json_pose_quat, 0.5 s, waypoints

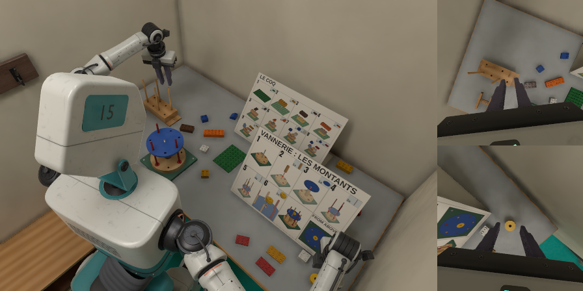R 198 -590 827, 0 0 -100, -95 -32 0, 56. L 640 245 1002, 18 4 -98, 24 -97 0, 25. Base. Camera -184 -427 1812, 57 28 -77, 45 -89 0
{"right": {"position": [0.198, -0.590, 0.827], "rotation": [0.001, -0.811, 0.585, -0.001], "gripper": 0.056}, "left": {"position": [0.640, 0.245, 1.002], "rotation": [0.011, -0.988, -0.122, -0.091], "gripper": 0.025}, "base": [0.000, 0.000, 0.000]}

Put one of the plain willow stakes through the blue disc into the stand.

{"left": {"position": [0.656, 0.251, 0.933], "rotation": [0.015, -0.986, -0.134, -0.099]}}
